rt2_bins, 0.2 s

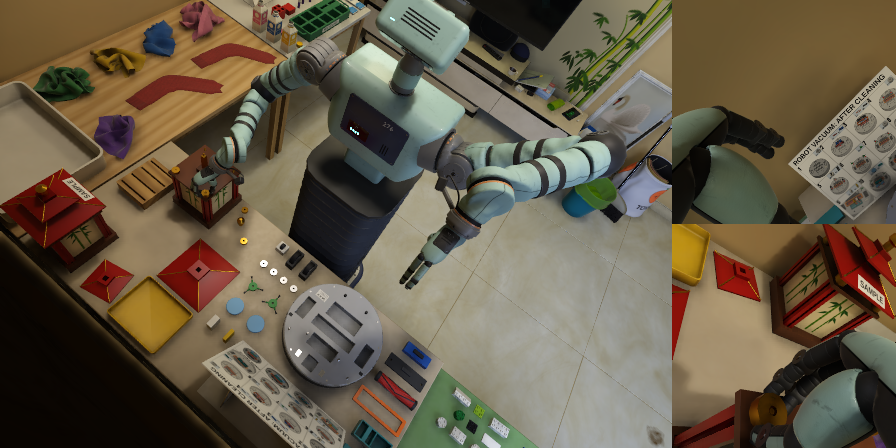R 351 -348 193, 0 1 -100, 84 -55 -1, 17, tips 13 23 104, 20 54 105, 5 51 105. L 364 293 641, 1 0 -100, -100 -1 -1, 81, tips 13 10 103, 18 -89 104, 3 -90 105. Base. Camera 816 235 1320, -51 -15 -85, -59 77 22

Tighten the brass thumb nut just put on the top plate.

0 128 128 128 129 128 62 249 128 128 128 128 128 128 128 128 128 128 128 128 128 128 128 0 128 128 128 128 128 128 128 128 128 128 128 128
